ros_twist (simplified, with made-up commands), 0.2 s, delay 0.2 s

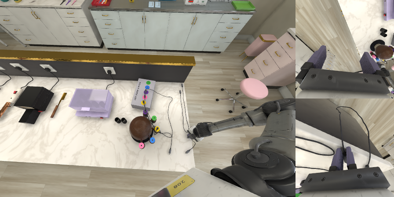R 143 -358 16, -2 12 -99, -98 -20 0, 13. L 300 470 480, 0 0 -100, 42 -91 0, 94. Base. Head -26 64. Camera 216 -27 821, 40 -19 -90, -44 -90 0

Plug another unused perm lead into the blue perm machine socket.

right_twist: {linear: {x: 0.117, y: 0.025, z: 0.078}, angular: {x: 0.15, y: -0.40, z: 0.43}}
right_gripper: {position: 0.000}
left_twist: {linear: {x: 0.000, y: 0.000, z: 0.000}, angular: {x: 0.00, y: 0.00, z: 0.00}}
left_gripper: {position: 0.094}
cmd_vel: {linear: {x: 0.000, y: 0.000}, angular: {z: 0.00}}
head: {pan: 0.00, tilt: 0.00}
